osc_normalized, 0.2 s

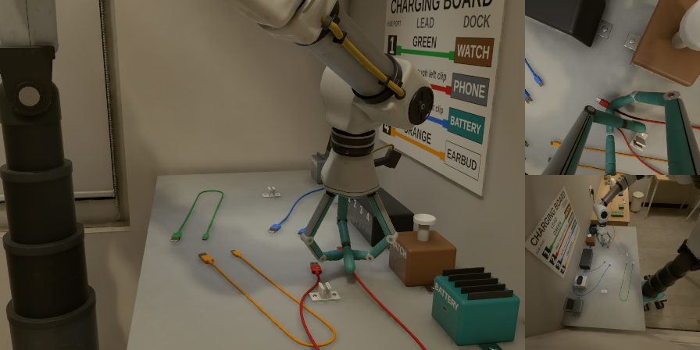R 415 -388 2, 7 16 -98, -38 -91 -18, 31, tips 0 53 154, 6 -2 168, -6 -2 168. Base. Camera -10 -1019 362, 40 88 -27, 91 -42 0

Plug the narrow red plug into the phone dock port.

[-0.123, 0.028, 0.159, 0.014, -0.006, 0.014, 0.60, 0.000, 0.000, 0.000, 0.000, 0.000, 0.000, 0.000, 0.000, 0.000, 0.000, 0.000, 0.000]
